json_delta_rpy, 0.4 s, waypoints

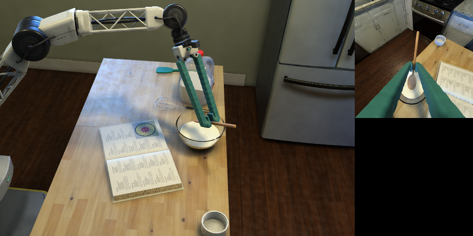R 1160 65 164, 40 -38 -84, -78 -62 -10, 10. Camera 1120 -1105 1128, -6 77 -64, 99 10 3

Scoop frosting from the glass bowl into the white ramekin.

{"arm": {"position": {"x": 11.1, "y": -9.1, "z": -4.5}, "rotation": {"roll": -5.7, "pitch": -4.2, "yaw": 0.6}, "grip": 0.00}}
